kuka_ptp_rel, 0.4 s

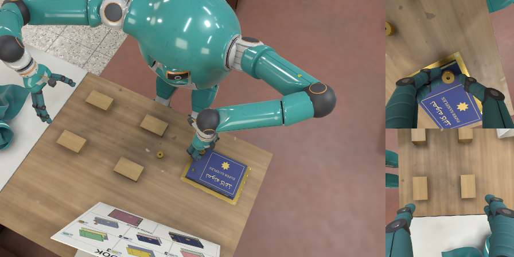R joints 82 87 -23 111 -65 100 -126, 446 -260 154, 2 33 -94, 100 -2 1, 126, tips 0 -75 145, 12 74 147, -12 74 147. L joints -28 130 64 129 -70 73 -145, 367 227 46, 0 0 -100, -86 51 0, 30, tips 0 24 145, 12 -24 147, -12 -23 147. Torso joints 365. Base. Camera 778 312 1127, -40 -13 -91, -40 91 5

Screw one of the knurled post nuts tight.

R: PTP_REL {A1 0.18, A2 0.01, A3 0.04, A4 -0.02, A5 0.06, A6 0.11, A7 0.07}
L: PTP_REL {A1 -0.26, A2 -0.03, A3 0.50, A4 -0.09, A5 0.07, A6 0.21, A7 16.19}
L: GRIP(30.9)
